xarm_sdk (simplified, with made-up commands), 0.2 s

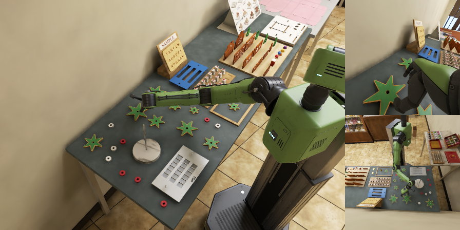R 439 -621 59, 27 -25 -93, -68 -73 0, 43, tips 15 7 119, 15 86 120, 6 44 74, -10 41 66. Base. Camera 702 373 1159, -26 -60 -76, -92 39 1
arm.set_servo_cartesian([439.3, -621.0, 59.3, -180.0, -21.8, -43.0])
arm.set_gripper_position(379)
arm.move_thumb(15.3, 7.3, 119.0)
arm.move_index(14.8, 86.4, 120.1)
arm.move_middle(6.3, 43.7, 74.1)
arm.move_ring(-9.7, 40.5, 66.0)
base.move(0.0, 0.0, 0.0)

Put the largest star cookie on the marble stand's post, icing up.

arm.set_servo_cartesian([447.5, -625.4, 48.1, -180.0, -21.8, -38.5])
arm.set_gripper_position(382)
arm.move_thumb(15.3, 7.2, 118.9)
arm.move_index(14.8, 86.6, 120.1)
arm.move_middle(6.3, 43.8, 74.0)
arm.move_ring(-9.7, 40.5, 66.1)
base.move(0.1, 0.0, 0.0)
